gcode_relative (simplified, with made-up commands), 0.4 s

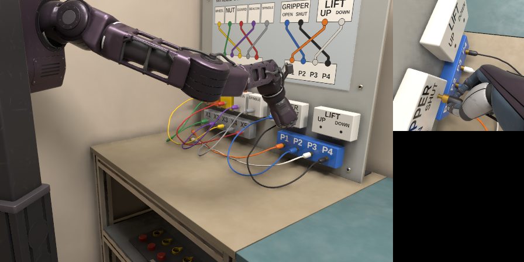R 407 -633 147, 82 2 -57, -43 -63 -64, 3, tips 14 28 104, 13 50 105, 5 38 53, -8 36 47, -18 35 43. Base. Camera -652 -627 408, 93 25 -28, 26 -97 1

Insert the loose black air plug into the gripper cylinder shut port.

G91 G1 X3.3 Y-1.7 Z0.5 A0.0 B0.0 C0.0 S0.0
M100 (thumb) 0.1 6.4 -3.9
M100 (index) 2.0 -7.5 -3.9
